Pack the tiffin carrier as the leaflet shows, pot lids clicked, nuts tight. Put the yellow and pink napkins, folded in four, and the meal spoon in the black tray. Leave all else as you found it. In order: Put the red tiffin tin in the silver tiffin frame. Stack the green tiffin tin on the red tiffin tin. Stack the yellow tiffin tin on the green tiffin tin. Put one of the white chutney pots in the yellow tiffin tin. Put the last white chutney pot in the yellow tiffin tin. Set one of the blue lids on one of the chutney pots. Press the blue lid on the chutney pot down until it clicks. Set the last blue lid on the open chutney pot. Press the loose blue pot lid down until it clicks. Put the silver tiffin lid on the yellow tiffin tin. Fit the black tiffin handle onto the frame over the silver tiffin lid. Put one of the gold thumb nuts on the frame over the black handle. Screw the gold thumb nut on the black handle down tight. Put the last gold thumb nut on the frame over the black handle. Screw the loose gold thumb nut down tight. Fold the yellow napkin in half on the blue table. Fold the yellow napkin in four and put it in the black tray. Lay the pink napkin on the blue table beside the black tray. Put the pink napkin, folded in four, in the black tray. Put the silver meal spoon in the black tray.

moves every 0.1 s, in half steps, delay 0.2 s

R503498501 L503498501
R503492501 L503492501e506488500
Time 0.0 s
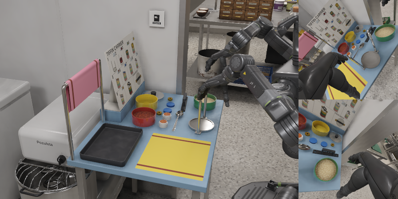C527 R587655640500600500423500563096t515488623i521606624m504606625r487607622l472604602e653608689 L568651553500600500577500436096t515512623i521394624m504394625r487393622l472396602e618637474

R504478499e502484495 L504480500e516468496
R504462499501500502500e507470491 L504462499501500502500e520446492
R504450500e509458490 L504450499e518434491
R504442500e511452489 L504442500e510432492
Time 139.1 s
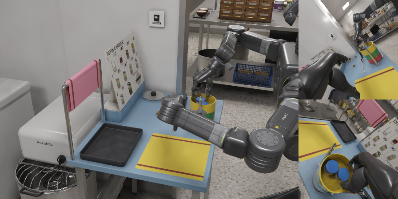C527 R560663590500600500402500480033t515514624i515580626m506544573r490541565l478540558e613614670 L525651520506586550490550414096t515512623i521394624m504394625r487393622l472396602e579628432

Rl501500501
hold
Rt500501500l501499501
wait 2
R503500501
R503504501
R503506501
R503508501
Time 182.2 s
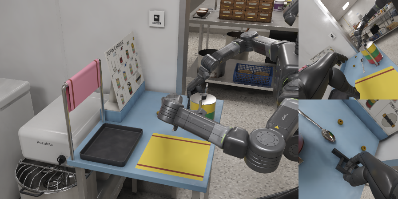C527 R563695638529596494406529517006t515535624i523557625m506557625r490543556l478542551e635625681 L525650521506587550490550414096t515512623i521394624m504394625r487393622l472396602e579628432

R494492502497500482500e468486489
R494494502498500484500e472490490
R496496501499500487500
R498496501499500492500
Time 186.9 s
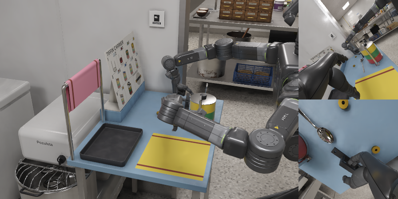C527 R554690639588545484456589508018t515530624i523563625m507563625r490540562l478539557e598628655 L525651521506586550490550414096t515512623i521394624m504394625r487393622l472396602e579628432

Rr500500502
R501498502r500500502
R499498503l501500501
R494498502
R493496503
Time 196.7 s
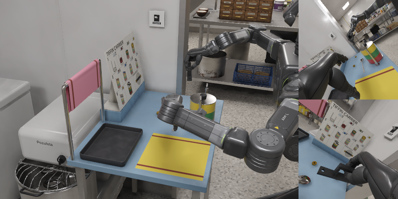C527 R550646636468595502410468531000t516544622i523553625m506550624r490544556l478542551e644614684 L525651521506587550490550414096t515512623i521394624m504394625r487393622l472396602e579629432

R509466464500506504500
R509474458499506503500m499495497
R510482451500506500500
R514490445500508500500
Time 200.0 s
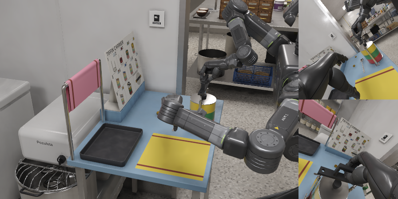C527 R561644584464593508421465550000t516544622i523554625m505549623r490544556l478542551e600576640 L525651520506586550490550414096t515512623i521394624m504394625r487393622l472396602e579629432

R503502503498500501500
R503500501
hold
hold
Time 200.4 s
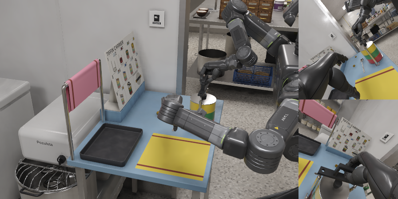C527 R561645585464593507421465550000t516544622i523554625m505549623r490544556l478542551e600577640 L525651520506586550490550414096t515512623i521394624m504394625r487393622l472396602e579629432

hold
R503500501
R503502501
R503504503
R501504504
R501506502t500508497
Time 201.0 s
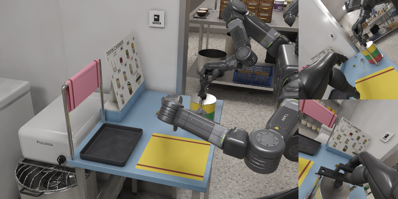C527 R561646584464593507420465550000t516544622i523554625m505549623r490544556l478542551e600577640 L525651520506586550490550414096t515512623i521394624m504394625r487393622l472396602e579629432

R503506501
R503506501i499498500
R503504501t501508497
R503502501i499497499
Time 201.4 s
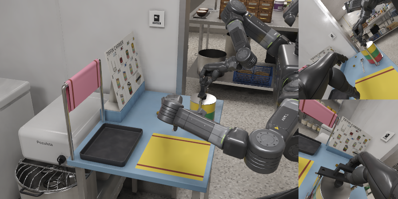C527 R561647585464593507420465550000t516544622i523554625m505549623r490544556l478542551e599578640 L525651520506586550490550414096t515512623i521394624m504394625r487393622l472396602e579629432

R503502501
hold
hold
Ri500497499
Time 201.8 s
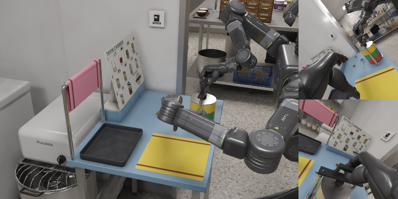C527 R561648584464593507420465550000t516544622i523554625m505549623r490544556l478542551e599578639 L525651520506586550490550414096t515512623i521394624m504394625r487393622l472396602e579629432

hold
Rt500508497
hold
R503500503
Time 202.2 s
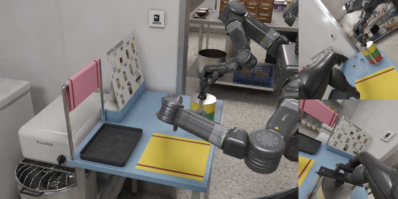C527 R561648584464593507420465550000t516544622i524554625m505549623r490544556l478542551e599578639 L525651520506586550490550414096t515512623i521394624m504394625r487393622l472396602e579629432

R503504503
R503508503
R501508502
R501508502
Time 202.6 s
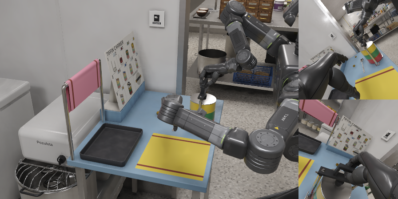C527 R562649585464593507420465550000t516544622i524554625m505549623r490544556l478542551e598579639 L525651520506586550490550414096t515512623i521394624m504394625r487393622l472396602e579629432

R503508501t501508497m500495497
R503508501m500496499
R503506501
R503508501500500500500
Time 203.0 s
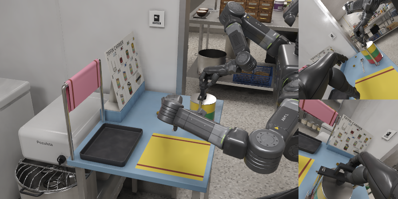C527 R561651585464593508421465550000t516545622i524554625m505549623r490544556l478542551e597580639 L525651520506586550490550414096t515512623i521394624m504394625r487393622l472396602e579629432

Rt500508497
Ri499496499
hold
hold
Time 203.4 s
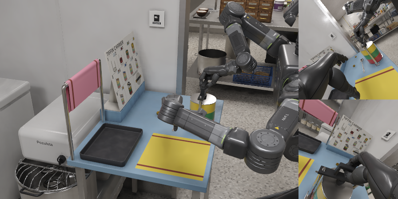C527 R561651585464593508421464550000t516545622i524554625m505549624r490544556l478542551e597580638 L525651520506586550490550414096t515512623i521394624m504394625r487393622l472396602e579629432

hold
R503504501
R503502501
R501500502
R501498502
R503496501
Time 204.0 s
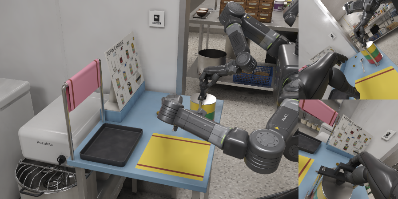C527 R561651585464593508421465550000t516545622i524554625m505549624r490544556l478542551e597580638 L525651520506586550490550414096t515512623i521394624m504394625r487393622l472396602e579629432

hold
R503496501
hold
hold
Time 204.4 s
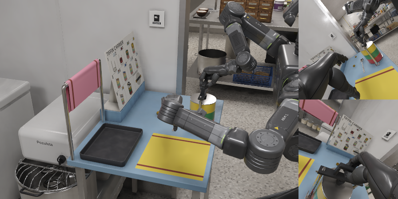C527 R562651585464593508421465550000t516545622i524554625m505549624r490544556l478542551e597580639 L525651520506586550490550414096t515512623i521394624m504394625r487393622l472396602e579629432

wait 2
R503500501
hold
R503502501
R503502501
R503502501
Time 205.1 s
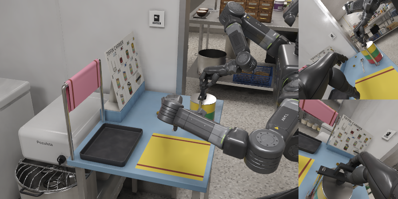C527 R562651585464593508421465550000t516545622i524554625m505549624r490544556l478542551e597580638 L525651520506586550490550414096t515512623i521394624m504394625r487393622l472396602e579629432

hold
R501502502
hold
R503500501
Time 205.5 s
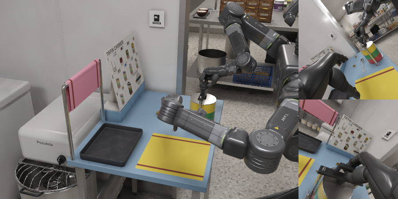C527 R561652585464593508421465550000t516545622i524554625m505549624r490544556l478542551e597580638 L525651520506586550490550414096t515512623i521394624m504394625r487393622l472396602e579629432

hold
hold
hold
hold
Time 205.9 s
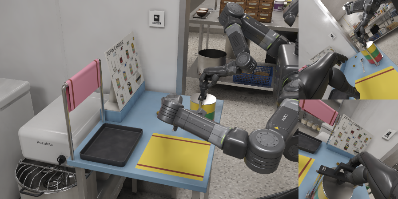C527 R562652584464593508421465550000t516545622i524554625m505549624r490544556l478542551e597580638 L525651520506586550490550414096t515512623i521394624m504394625r487393622l472396602e579629432

R503498503500502500500
hold
R501500502500502500500
hold
R503500501
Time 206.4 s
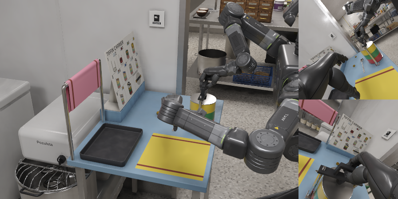C527 R562652585464593508421465551000t516545622i524554625m505549624r490544556l478542551e597581638 L525651520506586550490550414096t515512623i521394624m504394625r487393622l472396602e579629432

R503500501
R503502501
hold
hold
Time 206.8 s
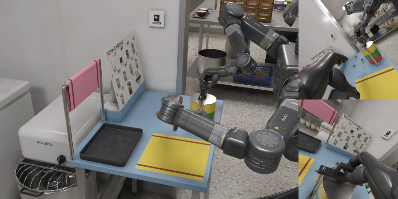C527 R562652585464593508421465551000t516545622i524554625m505549624r490544556l478542551e596581638 L525651520506586550490550414096t515512623i521394624m504394625r487393622l472396602e579629432

hold
hold
R501498504
R501494504
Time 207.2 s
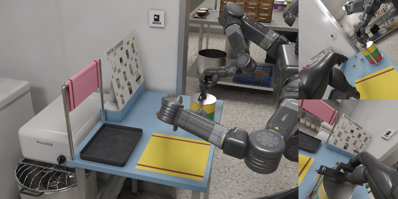C527 R562652585464593508421465551000t516545622i524554625m505549624r490544556l478542551e596581638 L525651520506586550490550414096t515512623i521394624m504394625r487393622l472396602e579629432

hold
R503492501
R503492501
hold
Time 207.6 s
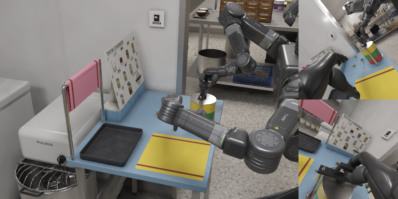C527 R561652585464593508421465551000t516545622i524554625m505549624r490544556l478542551e597580638 L525651521506586550490550414096t515512623i521394624m504394625r487393622l472396602e579629432

R503494501
hold
hold
hold
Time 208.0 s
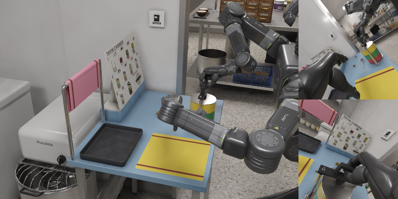C527 R561651585464593508421465551000t516545622i524554625m505549624r490544556l478542551e597580638 L525651520506586550490550414096t515512623i521394624m504394625r487393622l472396602e579629432

hold
hold
R501500502503502501500
R500500500504502500500
R502500499504500499500
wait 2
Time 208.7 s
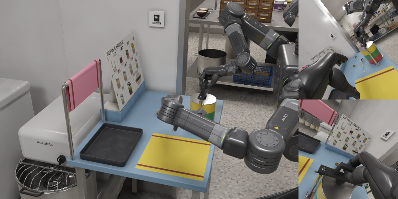C527 R561651585464593510422464551000t516545622i524554625m505549624r490544556l478542551e596580637 L525651520506586550490550414096t515512623i521394624m504394625r487393622l472396602e579629432

R501498502
R501500502502500499500
hold
R503498501
hold
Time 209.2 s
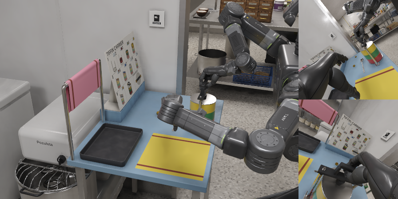C527 R561651585465593511421464550000t516545622i524554625m505549624r490544556l478542551e596580636 L525651521506586550490550414096t515512623i521394624m504394625r487393622l472396602e579629432

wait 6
R503500503
R503500501502500499500
R503500501t500509497
R503500501
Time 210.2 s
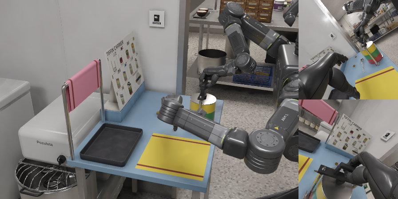C527 R561651585465593511421464550000t516545622i524554625m505549624r490544556l478542551e596580636 L525651520506586550490550414096t515512623i521394624m504394625r487393622l472396602e579629432

R503500501
R503500501502500499500m500495498
hold
Rt500509496
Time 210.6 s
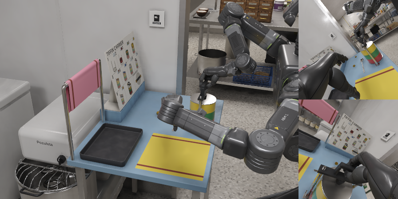C527 R561652585466593512421464550000t516545623i524554625m505549624r490544556l478542551e596580636 L525651520506586550490550414096t515512623i521394624m504394625r487393622l472396602e579629432

hold
Rm500495497
hold
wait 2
R503500501
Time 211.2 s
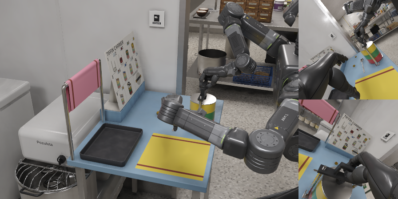C527 R561652585466593513421464549000t516545622i524554625m506549624r490544556l478542551e596580635 L525651520506586550490550414096t515512623i521394624m504394625r487393622l472396602e579629432

R503502501
R503502501
R501502502
hold
R503502501
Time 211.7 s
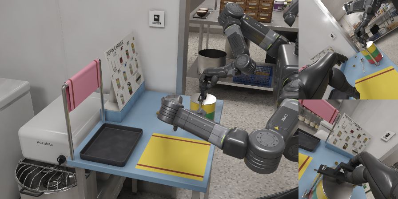C527 R561653585466593513421464549000t516545622i524554625m506549624r490544556l478542551e595580635 L525651520506586550490550414096t515512623i521394624m504394625r487393622l472396602e579629432

hold
hold
R503500503
hold
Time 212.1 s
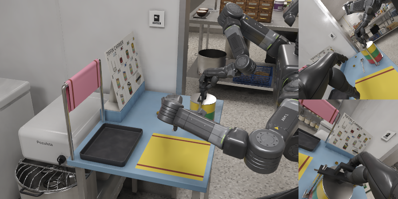C527 R561653585466593513421464549000t516545622i524554625m506549624r490544556l478542551e595581635 L525651520506586550490550414096t515512623i521394624m504394625r487393622l472396602e579629432

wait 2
R503500501t500505498i500498499m500498499
Rt500499500i500499500m500499500
R503498501i500501500m500501500
Rt500499500i500502500m500502500
Rt500498500i500503500m500503500
Rt499497500i500503500m500503500
Rt499494501i500504500m500508500r500498504l500498503
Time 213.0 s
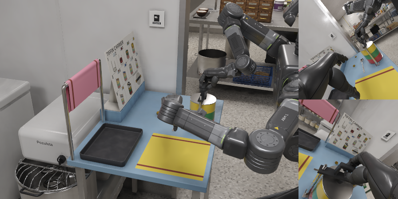C527 R562653585466593513421464549000t517543623i524555625m506551625r490544556l478542551e595581635 L525651520506586550490550414096t515512623i521394624m504394625r487393622l472396602e579629432

Rt499493501
Rt499494501m500506501r500497509l501498506
Rt499496501l500500504
Rr499499506l500500502
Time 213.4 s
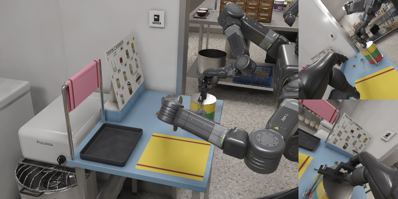C527 R562653585466593513421464549007t516537623i524559625m506558624r490542559l478540553e595581635 L525651520506586550490550414096t515512623i521394624m504394625r487393622l472396602e579629432

Rt500496501i500503500m500503500r499500507l500500502
Rt500495500m500504500r499500507
R501500502t500494500m500503500r500501506
Rt500494500l501500501
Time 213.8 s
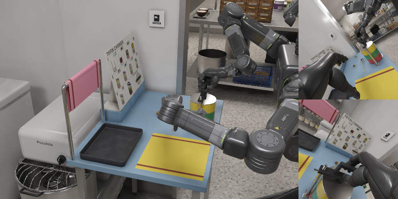C527 R562653585466593513421464549012t515534624i524561625m506561625r490540567l478540557e595580635 L525650520506586550490550414096t515512623i521394624m504394625r487393622l472396602e579629432

Rt499492501i500503500m500502500
Rt499491501i500504500m500503500r501500500
R503500501t499490501r500500499l500499501
Rt499487501i500504500m500505500r500500498
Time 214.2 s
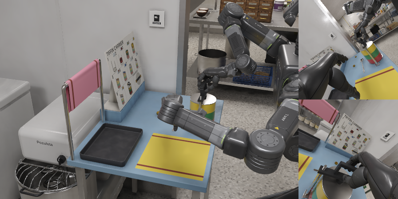C527 R562652585466593513421464549018t515531623i524564625m506564625r490540571l479540559e595580635 L525651520506586550490550414096t515512623i521394624m504394625r487393622l472396602e579629432

R501500504t500489501r500501499
Rt500499500r500500499
Rt501501500i500504500m500503500r500500499
R503498501m500503500
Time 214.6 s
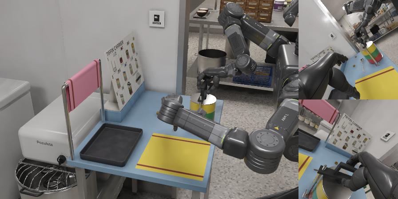C527 R562652585466593513421464549035t515519624i524568625m506569625r490541569l479539560e595580635 L525651520506586550490550414096t515512623i521394624m504394625r487393622l472396602e579629432

Rr500500498
hold
Rt500498500i500503500m500503500
hold
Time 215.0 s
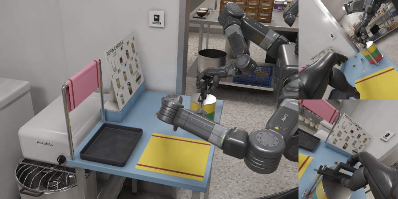C527 R562652585466593513421464549036t515521624i524572625m506572625r490541567l479539560e595580635 L525651520506586550490550414096t515512623i521394624m504394625r487393622l472396602e579629432

Rt500498500
R503496501
hold
hold
hold
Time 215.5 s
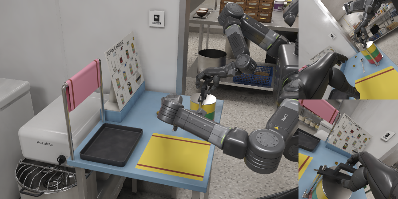C527 R562652585466593513421464549041t515519624i524575625m506575625r490540567l479539560e596580635 L525651520506586550490550414096t515512623i521394624m504394625r487393622l472396602e579629432

hold
R501488502
R501476502
R503464501
R503456501e526462500
R498450505499500498500e533458508
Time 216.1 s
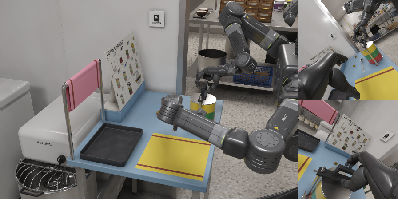C527 R562649585466593513421464549041t515519624i524575625m506575625r490540567l479539560e598578636 L525651520506586550490550414096t515512623i521394624m504394625r487393622l472396602e579629432

R491448510499498492500e538470524
R475448523497496482500
R462452539496494474500
R458466556495494476500
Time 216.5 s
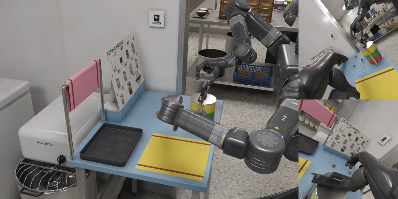C527 R560639586470595512419468549041t515519624i524575625m506575625r490540567l479539560e605571642 L525651520506586550490550414096t515512623i521394624m504394625r487393622l472396602e579629432

R462484567496496484500
R465502574496496491500
R466510581497498493500
R465514585498498494500
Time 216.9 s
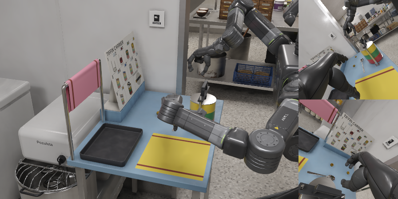C527 R552634597484598508413482547041t515519624i524575625m506575625r490540567l479539560e613576655 L525651521506586550490550414096t515512623i521394624m504394625r487393622l472396602e579629432

R466514587496498495500
R468516586496500495500e532530541
R468516586496500495500e529526534
R468516586497498493500
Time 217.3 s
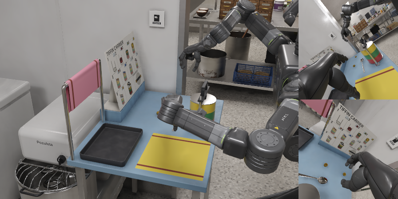C527 R544637615489599506412488546041t515519624i524575625m506575625r490540567l479539560e620583665 L525651520506586550490550414096t515512623i521394624m504394625r487393622l472396602e579629432

R468514586497498493500
R467514584496500495500
R466516582496500495500
R470524577498498494500
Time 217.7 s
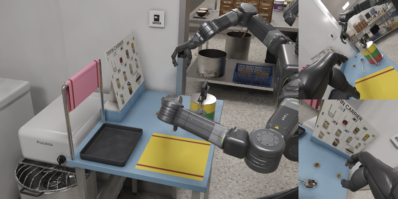C527 R537641633495600503411494545041t515519624i524575625m506575625r490540567l479539560e624589671 L525651520506586550490550414096t515512623i521394624m504394625r487393622l472396602e579628432

R475532566498498494500
R480542553499500496500
R485552543499500498500
R490564530499500498500
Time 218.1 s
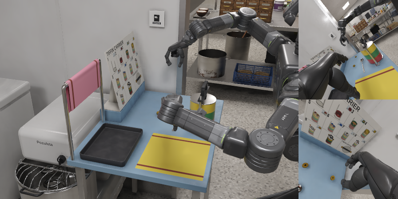C527 R530647648499600501410499545041t515519624i524575625m506575625r490540567l479539560e624594673 L525651521506587550490550414096t515512623i521394624m504394625r487393622l472396602e579628432

R495572519e493524503
R497580510
R501586504
R503592501
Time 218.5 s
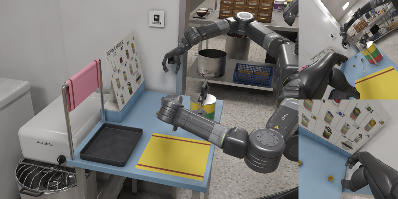C527 R528661653501600500410500544041t515519624i524575625m506575625r490540567l479539560e622600673 L525651521506587550490550414096t515512623i521394624m504394625r487393622l472396602e579628432

R502590499
R502580499
R502570499
R503552501
